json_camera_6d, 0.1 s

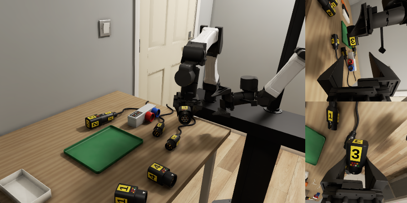R 128 51 957, -8 95 30, 99 12 -8, 52. L 257 15 1005, -98 15 -15, -11 -97 -23, 75. Camera 1385, 4 -91 -41
{"right": {"position": [0.128, 0.051, 0.957], "rotation": [0.114, -0.292, 0.949, 0.990, 0.115, -0.084], "gripper": 0.052}, "left": {"position": [0.257, 0.015, 1.005], "rotation": [0.183, 0.208, -0.961, -0.108, -0.967, -0.230], "gripper": 0.075}}

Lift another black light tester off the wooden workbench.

{"right": {"position": [0.151, 0.026, 0.976], "rotation": [0.348, -0.260, 0.901, 0.936, 0.159, -0.315], "gripper": 0.042}, "left": {"position": [0.257, 0.016, 1.004], "rotation": [0.187, 0.208, -0.960, -0.108, -0.967, -0.231], "gripper": 0.075}}
